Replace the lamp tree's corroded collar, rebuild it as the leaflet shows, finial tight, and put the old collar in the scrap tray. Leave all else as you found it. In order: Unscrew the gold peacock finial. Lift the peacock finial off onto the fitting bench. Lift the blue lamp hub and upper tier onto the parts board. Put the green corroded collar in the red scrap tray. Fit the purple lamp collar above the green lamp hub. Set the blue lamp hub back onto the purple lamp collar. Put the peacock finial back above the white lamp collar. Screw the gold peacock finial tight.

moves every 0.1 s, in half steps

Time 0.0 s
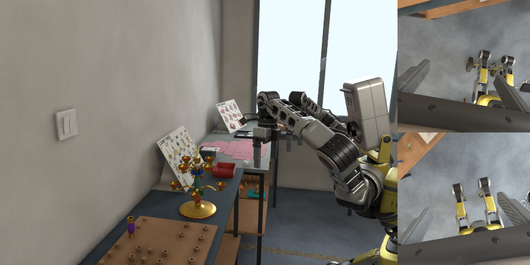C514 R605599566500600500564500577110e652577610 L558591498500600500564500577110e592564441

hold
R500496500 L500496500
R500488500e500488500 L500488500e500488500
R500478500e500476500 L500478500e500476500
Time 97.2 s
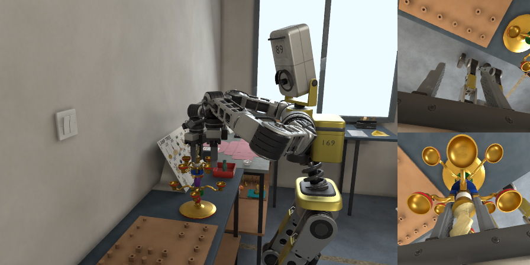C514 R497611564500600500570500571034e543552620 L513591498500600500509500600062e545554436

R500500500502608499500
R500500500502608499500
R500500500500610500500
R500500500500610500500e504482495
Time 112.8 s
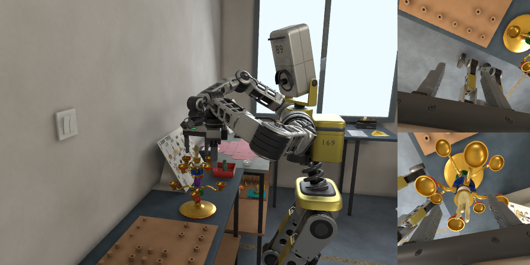C514 R497601564500600500407500538079e551528609 L513591498500600500509500600062e545554436

R528420512500490500500
R557446519499480498500
R581474529499470498500
R594486534500466500500
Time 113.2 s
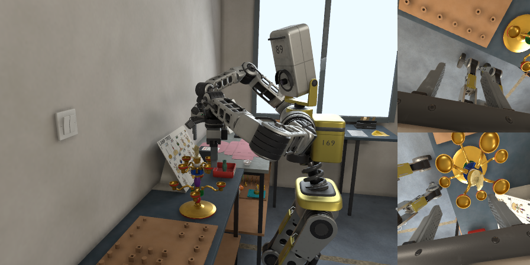C514 R509588569500600500403500524079e559518618 L513591498500600500509500600062e545554436

R596490536500466500500
R585492531500468500500
R572494526500474497500
R554496518500482497500
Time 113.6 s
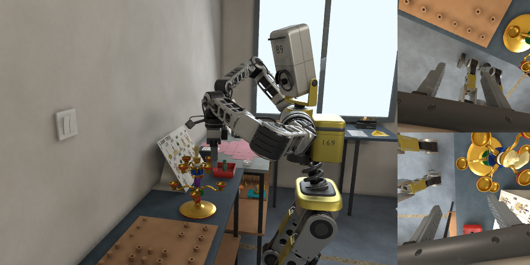C514 R528586575500600500400500501079e570513631 L513591498500600500509500600062e545554436

R535498512500488500500e521490517
R516498506500494500500e512494506
Re503500500
hold
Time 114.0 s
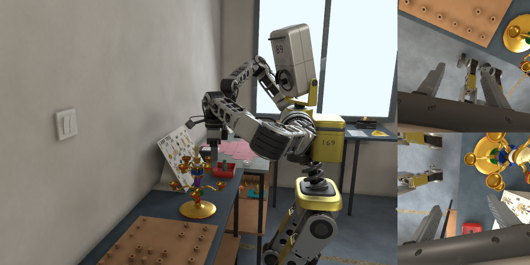C514 R533586577500600500400500495079e573512634 L513591498500600500509500600062e545554436

hold
hold
hold
hold
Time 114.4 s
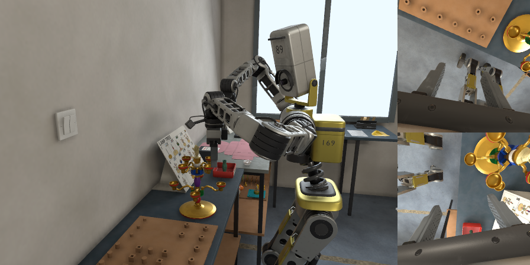C514 R532586577500600500400500495079e573512633 L513591498500600500509500600062e545554436

hold
hold
hold
hold
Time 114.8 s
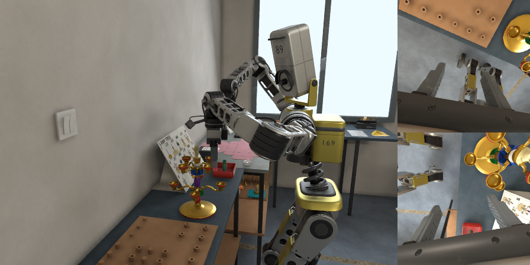C514 R532586577500600500400500495079e573512633 L513591498500600500509500600062e545554436

done
